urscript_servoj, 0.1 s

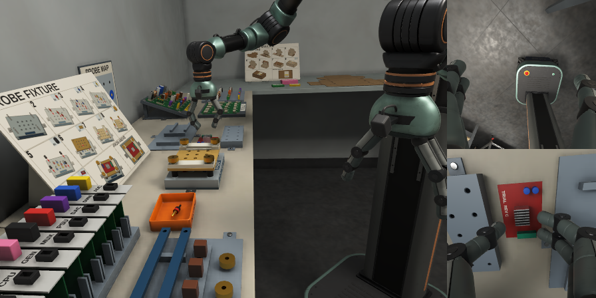R joints -9 46 92 46 -82 45, 376 -485 67, 0 0 -100, 72 -69 0, 38, tips 0 -28 145, 12 27 147, -12 27 147. L joints 13 -9 93 -10 -106 89, 483 181 114, 0 0 -100, 0 -100 0, 126, tips 0 75 145, 12 -74 147, -12 -74 147. Torso joints 880. Base. Camera 941 364 348, -56 -75 -35, -79 61 -5
servoj([-0.1588, 0.8095, 1.6026, 0.8076, -1.4317, 0.7881]) # right
rq_move(178) # right
set_thumb([0.000, -0.028, 0.145]) # right
set_index([0.012, 0.027, 0.147]) # right
set_middle([-0.012, 0.027, 0.147]) # right
servoj([0.2298, -0.1648, 1.6278, -0.1660, -1.8572, 1.5612]) # left
rq_move(0) # left
set_thumb([0.000, 0.075, 0.145]) # left
set_index([0.012, -0.074, 0.147]) # left
set_middle([-0.012, -0.074, 0.147]) # left
set_torso([0.880])
set_base([0.000, 0.000, 0.0000])

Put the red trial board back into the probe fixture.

servoj([-0.1661, 0.8064, 1.5820, 0.8061, -1.4114, 0.7479]) # right
servoj([0.2299, -0.1639, 1.6275, -0.1655, -1.8569, 1.5612]) # left
set_base([0.000, 0.000, -0.0001])
